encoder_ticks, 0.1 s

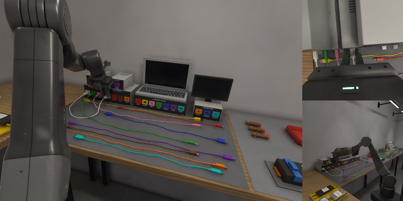R joints -45 41 67 -16 50 36, 606 396 52, 41 12 -90, 29 -96 0, 16. Torso joints 312. Base. Camera 27 -227 392, 79 46 -40, 53 -85 6
1534,2519,2808,1870,2615,2463,16,312,0,0,2048

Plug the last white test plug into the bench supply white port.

1534,2518,2810,1870,2615,2463,31,312,0,0,2048
